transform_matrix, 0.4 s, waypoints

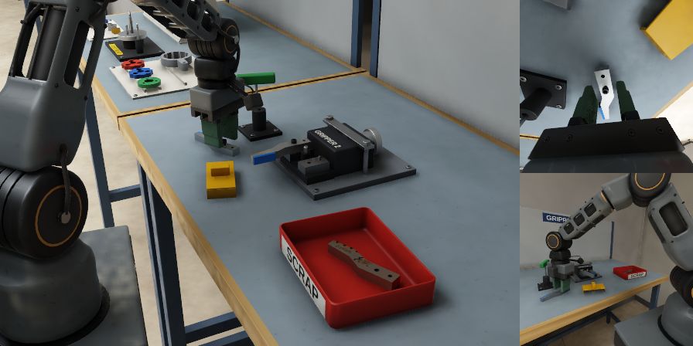R 374 339 32, 1 0 -100, -80 -61 -1, 33. Base. Camera 177 -724 509, 22 86 -46, 96 -26 -3
matrix: 0.605 -0.796 0.007 0.374 -0.796 -0.605 0.001 0.339 0.003 -0.006 -1.000 0.032; gripper: 0.033
base: 0.000 0.000 0.000

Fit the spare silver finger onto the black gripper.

matrix: 0.612 -0.791 0.006 0.375 -0.791 -0.612 0.001 0.337 0.003 -0.006 -1.000 0.022
